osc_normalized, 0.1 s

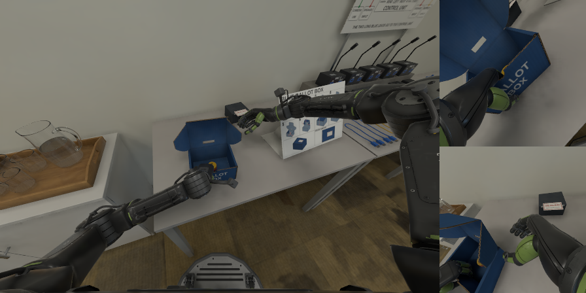R 605 -106 167, -30 70 -64, 94 32 -9, 50, tips 15 15 124, 21 79 125, 4 80 125, -12 80 121, -27 82 110. L 427 44 16, 7 0 -100, -100 3 -7, 0, tips 16 -40 124, 21 -53 124, 4 -50 124, -12 -47 120, -27 -49 108. Base. Head 0 46. Camera 101 -1 571, 69 0 -72, 0 -100 0

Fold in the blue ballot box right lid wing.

[-0.008, 0.055, -0.018, 0.001, 0.013, 0.026, -0.04, 0.000, 0.000, 0.000, 0.000, 0.000, 0.000, 0.000, 0.000, 0.000, 0.000, 0.000, 0.000, 0.000, 0.000, 0.000, 0.000, 0.000, 0.000, 0.000, 0.000, 0.000, 1.00, 0.000, 0.000, 0.000, 0.000, 0.000, 0.000, 0.000, 0.000, 0.000, 0.000, 0.000, 0.000, 0.000, 0.000, 0.000, 0.000, 0.000, 0.000, 0.000, 0.000]
